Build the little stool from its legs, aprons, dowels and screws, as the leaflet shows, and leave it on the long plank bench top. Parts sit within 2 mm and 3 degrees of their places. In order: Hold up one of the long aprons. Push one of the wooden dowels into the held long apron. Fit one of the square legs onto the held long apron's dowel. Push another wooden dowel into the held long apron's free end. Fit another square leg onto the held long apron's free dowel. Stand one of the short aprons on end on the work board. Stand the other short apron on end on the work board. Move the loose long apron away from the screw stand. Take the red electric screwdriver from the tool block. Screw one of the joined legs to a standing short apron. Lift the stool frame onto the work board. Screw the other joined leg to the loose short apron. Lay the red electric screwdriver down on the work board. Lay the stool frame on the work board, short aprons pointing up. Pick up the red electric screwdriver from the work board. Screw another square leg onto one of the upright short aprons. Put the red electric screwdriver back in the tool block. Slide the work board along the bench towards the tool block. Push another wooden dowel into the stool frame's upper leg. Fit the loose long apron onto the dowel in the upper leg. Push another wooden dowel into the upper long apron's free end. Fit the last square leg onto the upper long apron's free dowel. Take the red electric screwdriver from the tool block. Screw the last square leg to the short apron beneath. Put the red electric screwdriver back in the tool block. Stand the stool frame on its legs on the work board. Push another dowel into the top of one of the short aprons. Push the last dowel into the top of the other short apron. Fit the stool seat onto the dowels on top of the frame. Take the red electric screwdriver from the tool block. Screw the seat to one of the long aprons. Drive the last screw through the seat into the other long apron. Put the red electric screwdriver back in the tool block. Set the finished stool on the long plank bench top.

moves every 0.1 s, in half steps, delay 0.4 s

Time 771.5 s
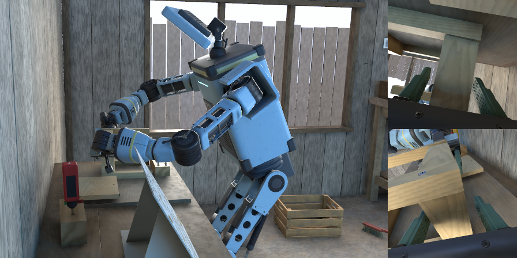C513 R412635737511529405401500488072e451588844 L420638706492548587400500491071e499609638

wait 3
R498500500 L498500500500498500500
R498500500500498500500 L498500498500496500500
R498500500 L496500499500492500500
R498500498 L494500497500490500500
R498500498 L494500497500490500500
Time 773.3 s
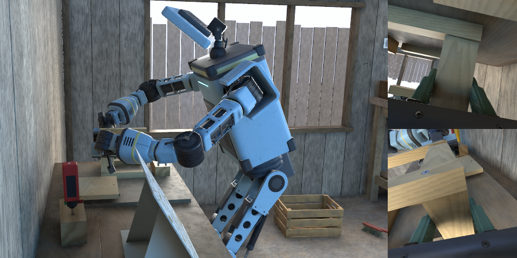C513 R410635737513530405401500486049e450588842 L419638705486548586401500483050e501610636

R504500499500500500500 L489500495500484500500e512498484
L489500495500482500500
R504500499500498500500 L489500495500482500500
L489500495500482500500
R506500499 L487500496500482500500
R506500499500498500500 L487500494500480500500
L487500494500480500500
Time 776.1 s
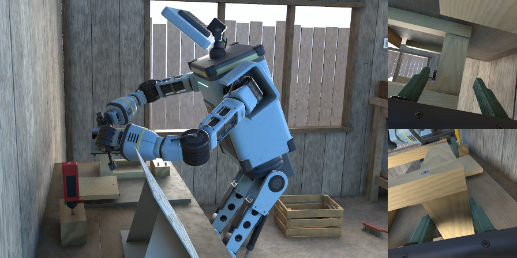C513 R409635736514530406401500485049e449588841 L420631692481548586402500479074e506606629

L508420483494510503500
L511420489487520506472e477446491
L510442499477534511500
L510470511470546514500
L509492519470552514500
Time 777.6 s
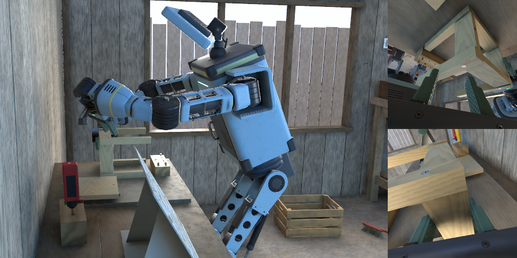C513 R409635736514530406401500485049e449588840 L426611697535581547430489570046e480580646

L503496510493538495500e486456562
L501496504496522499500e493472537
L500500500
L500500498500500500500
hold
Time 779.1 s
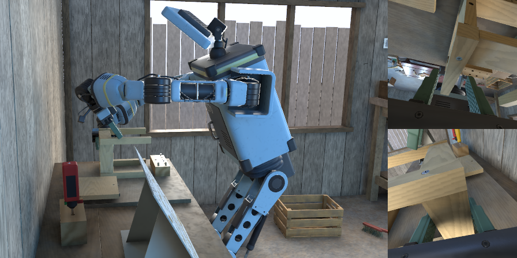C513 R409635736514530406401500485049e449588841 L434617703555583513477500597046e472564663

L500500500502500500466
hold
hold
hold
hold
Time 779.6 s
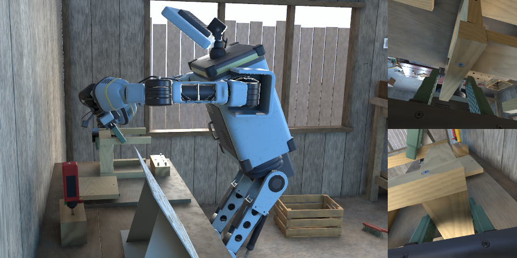C513 R409635736514530406401500485049e449588841 L436621704555583513477500597046e473566660

hold
R500478500498500502500 L500482500498500502500
R498456500497500506500e497470510 L502462502497500506500
R496434499494498519500e500464518 L506448501494500519500
R496430499492498533500e505472524 L512452500492500531500
R496428497489500542500 L514458502491500541500
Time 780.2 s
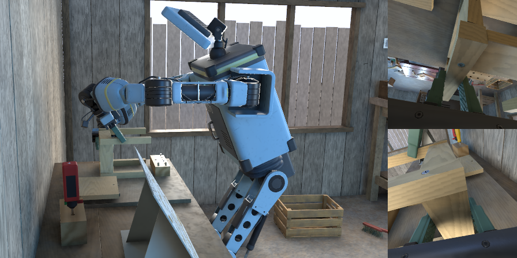C513 R409634736514530406401499485049e449588841 L436620704554583513477499597023e473565659

R496428499490498546500 L514462502490500546500
R496436499488498546500 L514470502490500548500
R498444498488500546500 L512480502490500546500e535454461
R498452500488500546500 L510488501490500546500
R500456502488500546500 L508492501490502548500
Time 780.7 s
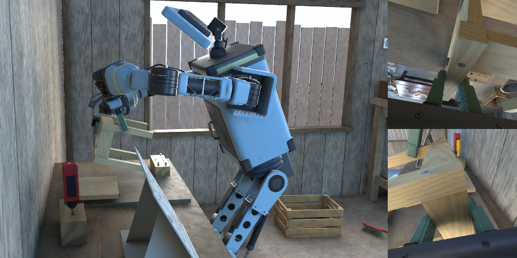C513 R408618736507527404405472485049e450581846 L438609704530595508477499597023e478555650

R502464502488500548500 L506500499490502548500
R502468502488500548500 L506504499490502548500
R504476501488500548500 L504512499490502548500
R504484503488500546500 L502520500490502548500
R504496503488500548500 L498530498490502548500
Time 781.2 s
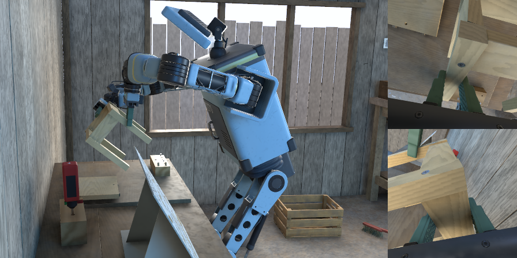C513 R408604736498518402427433489049e453581851 L441605705487599498477499597023e487544640

R504506503488502548500 L496540497490502548500e485518508
R506520503488502548500 L494550497490502546500
R507528505488502546500 L492556497490502546500
R503526504489502542500 L490550497491502540500
R502526502490500534500 L492544499494502531500
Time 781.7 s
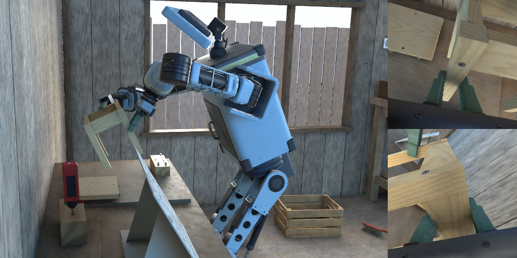C513 R410600736493506400463407497049e457590854 L441611705445583488476499597023e489543638

R500516502494502519500 L496524501498502518500
R498508502497502508500 L500508500
hold
hold
hold
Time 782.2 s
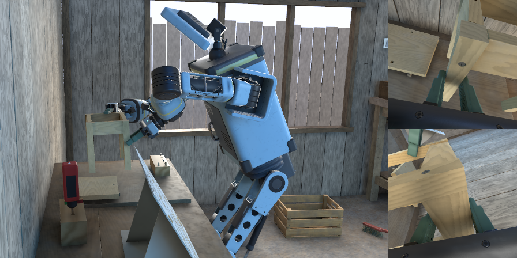C513 R412606736493496400497400505049e463606853 L438624704420557482477498597023e481555645

R494520503 L498520500500504502500e500512500
R492540503497504504500 L494538501e497522504
R492542503 L496540499500504502500e496524503
R496532501 L500530500
R496514501 L502514500
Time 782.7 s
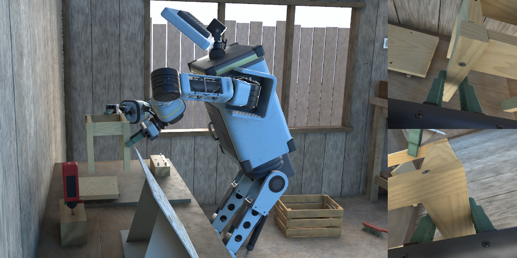C513 R412607736493495400498400505049e463607852 L438625704420557482477499597023e480557645

hold
hold
L502502502
L500502500500500500523
hold
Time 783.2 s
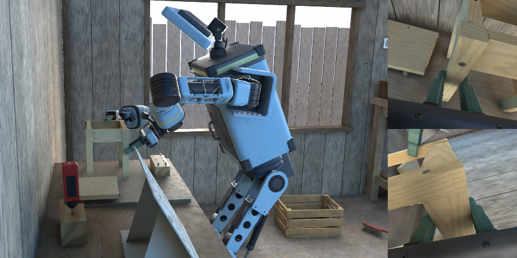C513 R412613736492495400499400505049e465611850 L437631704419556482478499598023e479561647

L498500500
hold
L502498500
L519486504
L537472507e500486502
L548462510500500498500e500480502
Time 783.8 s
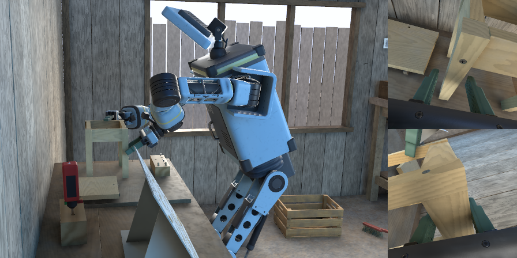C513 R411613736492494401499400506049e466611850 L438631704419556482478499597046e479562647

L546456510501500494494e504472497
L529440504503500477500e521446477
L506420499507498461500
L488412498509498448500e547450445
L473416495512500442500e540480452
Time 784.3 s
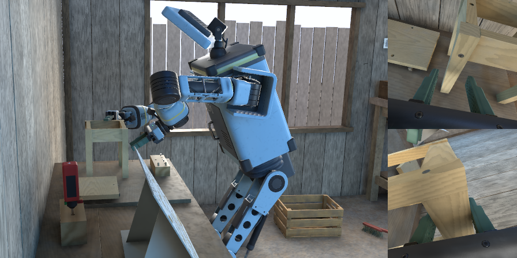C513 R411613736491494401499400506049e466611850 L445626705419556483478498598046e479559647

L452438490514502440500
L434458487514500442500
R498508502 L425484486513500446500
L425498486510502452500
L429508485509502459500
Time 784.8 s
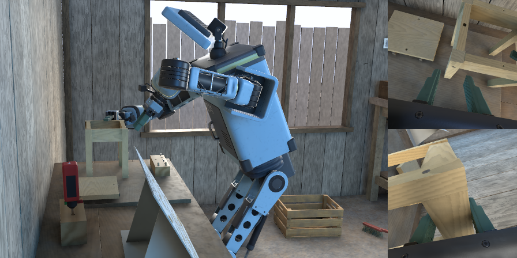C513 R411613736491494401499400506049e465611850 L446606705445582487477500597040e488547637

L440512486508500467500
L458516489505500475500
L479508495
L494502499500500498500
hold
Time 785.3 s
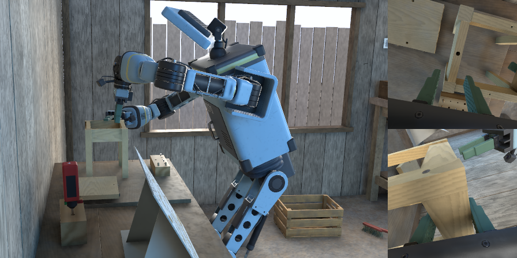C513 R411613736491494401499400506049e466611850 L426602701492600499478499598040e481551645

hold
R498512500 L490522501492498499500
R498514500 L484546502486496498500e484506530
R498518502 L488560502488496498500
R498522502 L494560497
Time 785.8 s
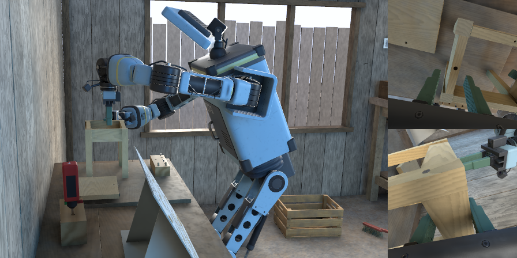C513 R411613736491494401499400506049e466611850 L422603700500600500478500598040e480552648

R498524500 L499562496
R500528500 L499554496
L498532498
L496510499
hold
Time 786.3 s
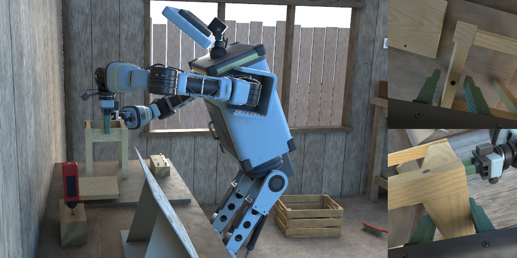C513 R411613736491494401499400506049e466611850 L420616700501600493476507597040e477558652

L496500501500500500467
hold
hold
hold
hold
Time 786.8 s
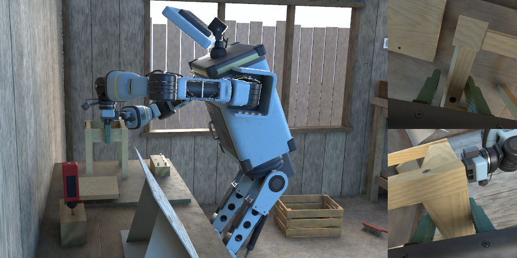C513 R411613736491494401500400506049e466612850 L421622699501600493476507597040e477560652

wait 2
L496500501504500501500
L496500501508500501500
L496500503510500503500
R498528502 L496498503512500502500
L497498504514500502500
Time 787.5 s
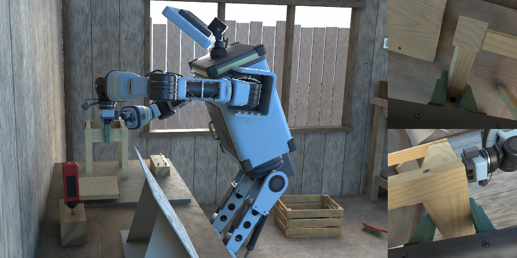C513 R411613736491494401500400506049e466612850 L421622699501600492476508597015e477560652

L497498504517498504500
L495498505519498506500
L495498505521498505500
L495498505523500505500
L495498505523500505500
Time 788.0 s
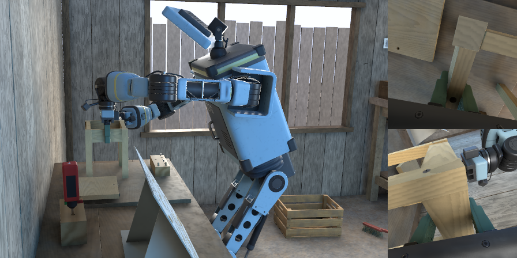C513 R411613736491494401500400506049e466611850 L421622699501600495477505597015e477561651

hold
hold
hold
R499528504 L496500503519498506500
R499528506 L496500501
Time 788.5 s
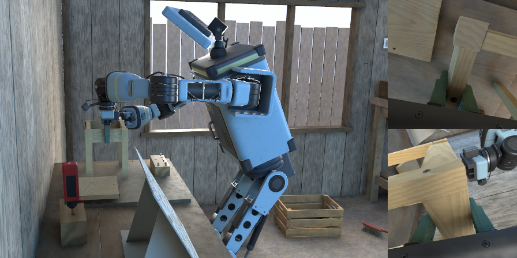C513 R411613736491494401500400506049e466611850 L421622700500600499477501597017e478561649

R497528508 L498500498519500504500
R497528510 L497500496519500504500
R498528512 L497498492519498504500
R496528515 L499498490519498504500
R496528519 L498498488519498504500
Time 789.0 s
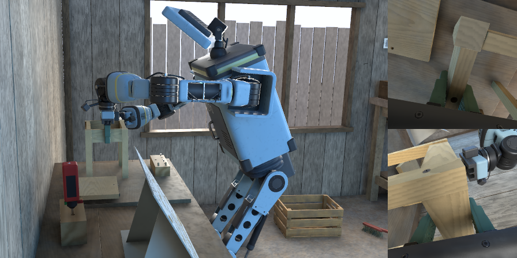C513 R411613736491494401500400506049e466611850 L420622700500600501477499597017e479562648

L498498486519498504500
R495528521
hold
hold
L500498484
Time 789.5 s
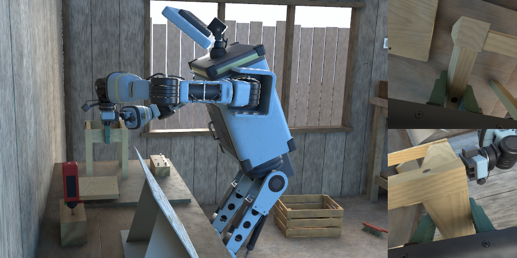C513 R411613736492494401500400506049e466611850 L421622700499600504477496597018e479562647

L500498484515498504500
R495528523 L500498482
L499498480517500504500
R493528525
L499498478
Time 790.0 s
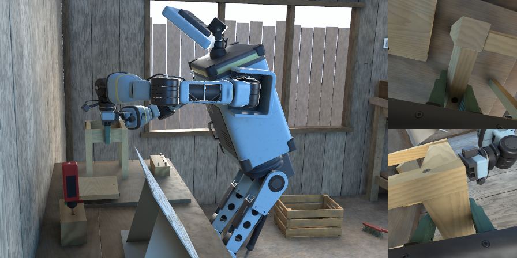C513 R411613736492494401500400506049e466612850 L421622700498600506477494597019e479563646

hold
hold
hold
L499498478514498502500
hold
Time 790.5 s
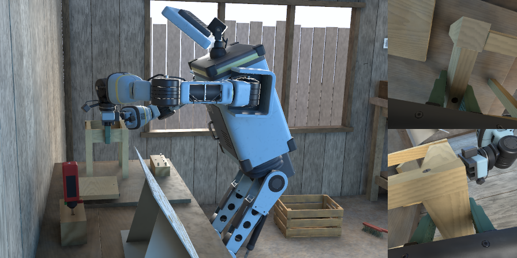C513 R411613736492494401500400506049e466612850 L421622700498600508477492597019e480563645

R494528527 L499498478514498502500
hold
L499498478514498502500
L499498478516498502500
hold
